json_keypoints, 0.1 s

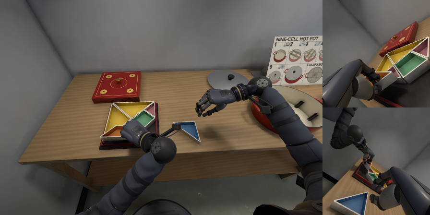R 456 -219 137, 2 46 -89, 5 88 46, 13, tips 15 33 124, 23 61 125, 6 61 125, -10 40 66, -21 39 59. L 427 81 81, 31 35 -89, -70 -55 -46, 0, tips 15 -39 124, 23 -53 126, 6 -53 126, -10 -43 56, -22 -42 51. Base. Camera 129 -9 560, 67 -7 -74, -11 -99 0
{"right": {"points": [453.3, -275.0, 243.5, 455.2, -233.8, 129.6, 456.9, -204.8, 144.9], "thumb": [15.3, 33.0, 124.1], "index": [23.1, 60.6, 125.2], "middle": [5.8, 61.0, 125.1], "ring": [-9.7, 40.0, 66.0], "little": [-21.3, 39.2, 59.4]}, "left": {"points": [390.4, 39.9, 187.9, 420.1, 75.7, 76.8, 434.0, 86.8, 85.9], "thumb": [14.6, -38.7, 123.8], "index": [23.2, -53.1, 125.6], "middle": [5.8, -53.1, 125.7], "ring": [-10.0, -43.1, 55.7], "little": [-21.8, -42.1, 50.8]}, "base": [0.0, 0.0, 0.000]}

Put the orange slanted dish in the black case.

{"right": {"points": [453.1, -275.0, 243.5, 455.0, -233.9, 129.6, 456.7, -204.7, 144.9], "thumb": [15.4, 32.9, 124.1], "index": [23.1, 60.5, 126.0], "ring": [-9.8, 40.0, 66.1], "little": [-21.1, 39.2, 58.8]}, "left": {"points": [390.3, 39.2, 185.5, 420.3, 75.5, 74.7, 434.0, 86.9, 83.9], "thumb": [15.0, -53.8, 118.0], "index": [21.6, -45.7, 121.8], "middle": [5.3, -44.8, 121.4], "ring": [-10.1, -43.4, 55.5], "little": [-21.1, -41.2, 51.4]}}
